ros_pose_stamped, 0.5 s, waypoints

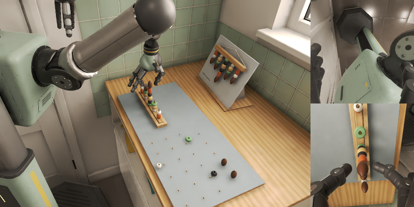R 316 -449 156, -1 2 -100, -57 82 3, 34, tips 0 -27 144, 23 88 140, 0 25 146, -23 86 141. L 226 -169 411, -22 3 -98, -82 -55 17, 126, tips 0 76 145, 23 -74 147, 0 -74 147, -23 -74 147. Camera -516 -631 728, 77 15 -63, 20 -98 1
right_pose: {position: {x: 0.3159, y: -0.4485, z: 0.1559}, orientation: {x: 0.298, y: -0.955, z: -0.013, w: 0.003}}
right_gripper: {position: 0.0339}
right_thumb: {thumb_x: 0.0000, thumb_y: -0.0265, thumb_z: 0.1443}
right_index: {index_x: 0.0230, index_y: 0.0881, index_z: 0.1401}
right_middle: {middle_x: 0.0000, middle_y: 0.0251, middle_z: 0.1460}
right_ring: {ring_x: -0.0230, ring_y: 0.0857, ring_z: 0.1415}
left_pose: {position: {x: 0.2263, y: -0.1687, z: 0.4105}, orientation: {x: 0.874, y: -0.474, z: -0.103, w: 0.039}}
left_gripper: {position: 0.1261}
left_thumb: {thumb_x: 0.0000, thumb_y: 0.0757, thumb_z: 0.1449}
left_index: {index_x: 0.0230, index_y: -0.0741, index_z: 0.1465}
left_middle: {middle_x: 0.0000, middle_y: -0.0741, middle_z: 0.1465}
left_ring: {ring_x: -0.0230, ring_y: -0.0741, ring_z: 0.1465}

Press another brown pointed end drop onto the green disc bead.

right_pose: {position: {x: 0.1973, y: -0.5994, z: 0.1163}, orientation: {x: 0.297, y: -0.955, z: -0.012, w: 0.003}}
right_gripper: {position: 0.0437}
right_thumb: {thumb_x: 0.0000, thumb_y: -0.0321, thumb_z: 0.1448}
right_index: {index_x: 0.0230, index_y: 0.1022, index_z: 0.1294}
right_middle: {middle_x: 0.0000, middle_y: 0.0296, middle_z: 0.1465}
right_ring: {ring_x: -0.0230, ring_y: 0.1020, ring_z: 0.1301}
left_pose: {position: {x: 0.2259, y: -0.1689, z: 0.4105}, orientation: {x: 0.874, y: -0.473, z: -0.103, w: 0.039}}
